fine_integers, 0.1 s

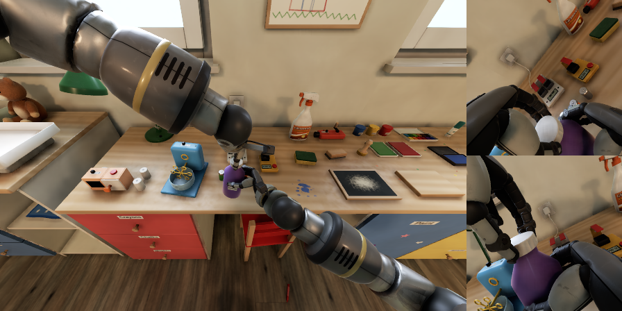R 583 -2 155, 33 88 -34, 94 -35 -1, 50, tips 12 10 105, 17 73 105, 3 73 105, -11 72 102, -23 73 92. L 585 -11 222, -3 8 -100, -99 16 4, 31, tips 13 -18 104, 19 -62 105, 6 -62 105, -8 -36 47, -18 -35 43. Camera 254 0 551, 74 0 -68, 0 -100 0
58330,-170,15465,-17661,-12153,-12301,5035,1244,972,10457,1744,7271,10541,338,7264,10510,-1066,7206,10224,-2323,7341,9224,58503,-1062,22163,-20112,23651,1239,3089,1260,-1849,10397,1940,-6157,10516,573,-6240,10460,-817,-3599,4724,-1817,-3458,4313

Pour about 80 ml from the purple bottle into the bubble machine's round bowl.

58191,-150,15713,-17645,-12184,-12362,3571,1464,4168,9729,1682,5325,10313,273,6284,10357,-1031,6628,10194,-2318,7354,9233,58398,-1257,22363,-24747,18531,1076,1563,1649,-5042,9100,1773,-4337,9991,530,-4663,9882,-825,-3619,4713,-1764,-3383,4290
